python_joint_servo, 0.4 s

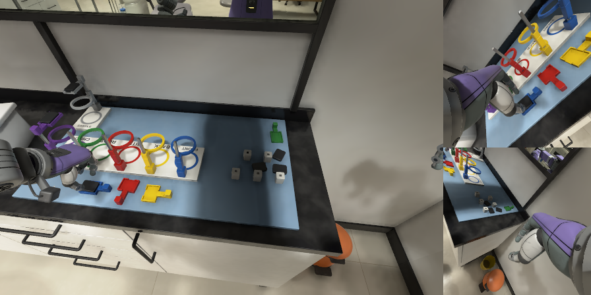R joints 68 105 -58 121 109 -49 -20, 345 -372 202, 0 0 -100, 84 54 0, 17, tips 15 25 125, 15 69 126, 6 44 74, -10 40 66. L joints 85 96 -101 130 35 -44 47, 347 377 58, 2 19 -98, -99 15 1, 16, tips 15 -25 125, 16 -70 126, 6 -43 73, -10 -40 65. Torso joints 518. Base. Head 6 49. Camera 106 8 496, 65 7 -75, 10 -99 0
right.servo_j([1.180, 1.838, -1.011, 2.109, 1.895, -0.849, -0.349])
right.gripper.move(0.017)
right.move_thumb(0.015, 0.025, 0.125)
right.move_index(0.015, 0.069, 0.126)
right.move_middle(0.006, 0.044, 0.074)
right.move_ring(-0.010, 0.040, 0.066)
left.servo_j([1.486, 1.674, -1.770, 2.266, 0.610, -0.776, 0.820])
left.gripper.move(0.016)
left.move_thumb(0.015, -0.025, 0.125)
left.move_index(0.016, -0.070, 0.126)
left.move_middle(0.006, -0.043, 0.073)
left.move_ring(-0.010, -0.040, 0.065)
torso.move(0.518)
base.move(0.000, 0.000, 0.000)
head.move(0.104, 0.853)

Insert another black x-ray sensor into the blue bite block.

right.servo_j([1.179, 1.838, -1.011, 2.108, 1.895, -0.849, -0.349])
right.gripper.move(0.016)
left.servo_j([1.554, 1.688, -1.740, 2.071, 1.424, -0.611, -0.261])
left.gripper.move(0.035)
left.move_thumb(0.015, -0.012, 0.125)
left.move_index(0.015, -0.082, 0.126)
left.move_middle(0.007, -0.043, 0.074)
left.move_ring(-0.010, -0.040, 0.066)
head.move(0.102, 0.850)
